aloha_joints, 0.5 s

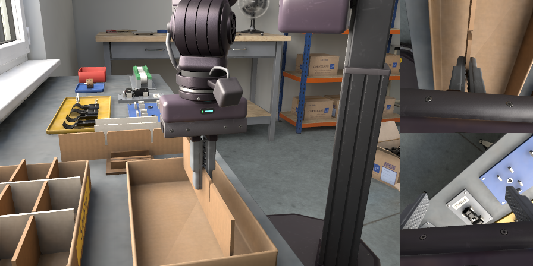R joints 143 -6 -137 102 -28 43 -161, 442 27 232, 0 0 -100, 0 100 0, 110. L joints 10 121 -86 89 -16 31 29, 102 701 76, -1 0 -100, 81 59 -1, 3. Torso joints 686. Base. Camera -74 1130 298, 37 -88 -31, -92 -39 1
[0.183, 2.120, -1.507, 1.562, -0.285, 0.546, 0.509, 0.03, 2.504, -0.104, -2.395, 1.773, -0.489, 0.752, -2.810, 1.00, 0.686, 0.000, 0.000, 0.000]

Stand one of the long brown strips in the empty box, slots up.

[0.188, 2.044, -1.527, 1.518, -0.266, 0.510, 0.514, 0.00, 2.504, -0.104, -2.395, 1.773, -0.489, 0.752, -2.810, 1.00, 0.686, 0.000, 0.000, 0.000]
